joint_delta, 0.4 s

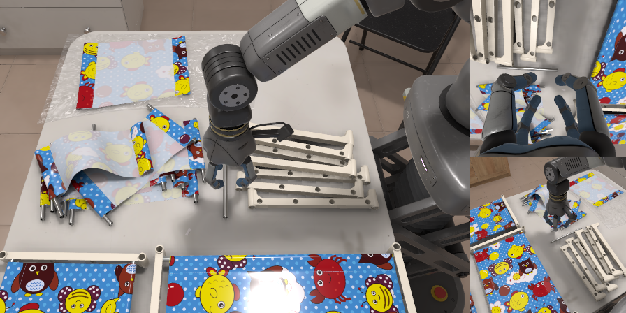R joints -12 49 78 0 53 -36, 476 96 121, 0 0 -100, 67 75 0, 43, tips 0 -32 123, 25 0 123, 0 25 123, -25 0 123. Torso joints 201. Camera 478 493 735, -2 -58 -82, -100 1 1

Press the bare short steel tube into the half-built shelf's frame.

R507541482498473529473t500511498i491500496m500491497r509500496
